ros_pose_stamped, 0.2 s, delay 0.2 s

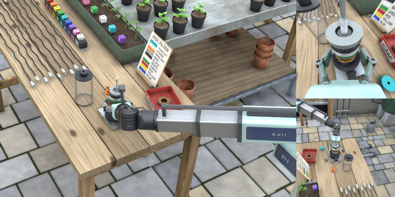R 519 -648 70, -23 -86 -47, -97 26 0, 78. Base. Camera 1253 625 1421, -43 -61 -67, -85 52 7
pose: {position: {x: 0.5192, y: -0.6481, z: 0.0703}, orientation: {x: 0.521, y: -0.679, z: 0.315, w: 0.410}}
gripper: {position: 0.0780}
base: {forward: 0.0000, left: 0.0000, turn_left: 0.000}

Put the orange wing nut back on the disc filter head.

pose: {position: {x: 0.5278, y: -0.6149, z: 0.0837}, orientation: {x: 0.529, y: -0.687, z: 0.303, w: 0.396}}
